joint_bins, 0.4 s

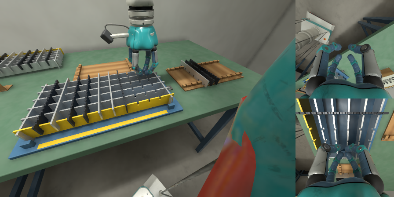R joints 54 64 -63 122 -104 85 -43, 369 -262 93, -1 1 -100, 34 -94 -1, 12, tips 0 -15 122, 11 0 121, 0 10 121, -13 0 121. L joints 106 84 -121 119 -80 60 119, 381 370 165, 0 0 -100, 30 95 0, 27, tips 0 21 123, 20 0 123, 0 -20 123, -20 0 123. Torso joints 531. Base. Head -44 44. Camera 135 -57 268, 52 -50 -69, -70 -72 0

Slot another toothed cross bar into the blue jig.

94 198 141 143 143 92 78 36 128 123 131 139 128 133 128 139 133 119 128 133 128 128 128 128 128 128 128 56 128 128 128 128 128 128 128 128 128 128 128 128 128 128 128 128 128 128
